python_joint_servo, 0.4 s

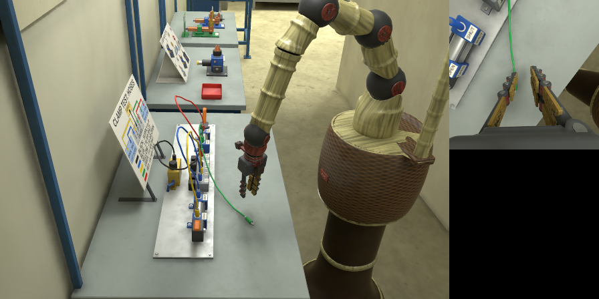R joints -9 30 29 103 -31 23 -75, 517 21 958, -1 -20 -98, -92 -38 9, 29. Torso joints 409. Base. Camera 901 1121 1880, -22 -81 -54, -97 24 3
arm.servo_j([-0.154, 0.518, 0.512, 1.803, -0.540, 0.393, -1.309])
arm.gripper.move(0.029)
torso.move(0.409)
base.move(0.000, 0.000, 0.000)

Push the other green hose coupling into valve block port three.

arm.servo_j([-0.081, 0.654, 0.452, 1.787, 0.244, 0.292, -2.092])
